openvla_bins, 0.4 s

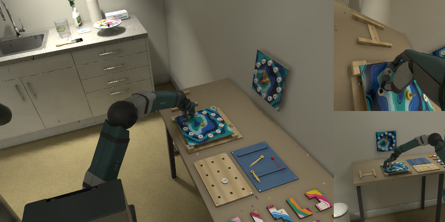R 117 39 1330, 9 79 61, 55 -55 63, 10, tips 18 28 106, 18 62 108, 6 44 68. Base. Camera 872, -9 -79 -61

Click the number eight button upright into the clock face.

128 128 128 128 128 128 31 128 126 129 128 132 129 128 128 128 128 128 128
